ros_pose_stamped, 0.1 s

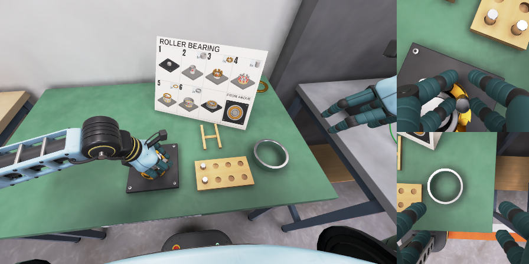R 322 -359 280, 31 2 -95, 6 -100 0, 78, tips 19 -48 131, 19 47 131, -19 47 131, -19 -47 131. L 356 83 75, 15 -39 -91, -93 -38 0, 10, tips 18 13 131, 19 -13 131, -19 -15 131, -19 15 131. Base. Camera 126 -8 538, 59 -5 -80, -9 -100 0
right_pose: {position: {x: 0.3224, y: -0.3590, z: 0.2799}, orientation: {x: -0.987, y: -0.032, z: -0.156, w: 0.005}}
right_gripper: {position: 0.0785}
right_thumb: {thumb_x: 0.0186, thumb_y: -0.0475, thumb_z: 0.1308}
right_index: {index_x: 0.0186, index_y: 0.0471, index_z: 0.1312}
right_middle: {middle_x: -0.0186, middle_y: 0.0474, middle_z: 0.1312}
right_ring: {ring_x: -0.0186, ring_y: -0.0471, ring_z: 0.1312}
left_pose: {position: {x: 0.3561, y: 0.0827, z: 0.0755}, orientation: {x: 0.810, y: -0.546, z: 0.176, w: 0.120}}
left_gripper: {position: 0.0096}
left_thumb: {thumb_x: 0.0184, thumb_y: 0.0130, thumb_z: 0.1312}
left_index: {index_x: 0.0186, index_y: -0.0128, index_z: 0.1311}
left_middle: {middle_x: -0.0186, middle_y: -0.0148, middle_z: 0.1313}
left_ring: {ring_x: -0.0186, ring_y: 0.0147, ring_z: 0.1311}
base: {forward: 0.0000, left: 0.0000, turn_left: 0.000}

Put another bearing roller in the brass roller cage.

right_pose: {position: {x: 0.3223, y: -0.3589, z: 0.2800}, orientation: {x: -0.987, y: -0.032, z: -0.156, w: 0.005}}
right_gripper: {position: 0.0786}
right_index: {index_x: 0.0186, index_y: 0.0470, index_z: 0.1313}
right_middle: {middle_x: -0.0186, middle_y: 0.0472, middle_z: 0.1312}
right_ring: {ring_x: -0.0186, ring_y: -0.0473, ring_z: 0.1312}
left_pose: {position: {x: 0.3557, y: 0.0826, z: 0.0736}, orientation: {x: 0.811, y: -0.545, z: 0.176, w: 0.120}}
left_gripper: {position: 0.0099}
left_thumb: {thumb_x: 0.0184, thumb_y: 0.0132, thumb_z: 0.1313}
left_index: {index_x: 0.0186, index_y: -0.0130, index_z: 0.1316}
left_middle: {middle_x: -0.0186, middle_y: -0.0049, middle_z: 0.1276}
left_ring: {ring_x: -0.0186, ring_y: 0.0047, ring_z: 0.1281}
base: {forward: -0.0001, left: -0.0002, turn_left: 0.000}
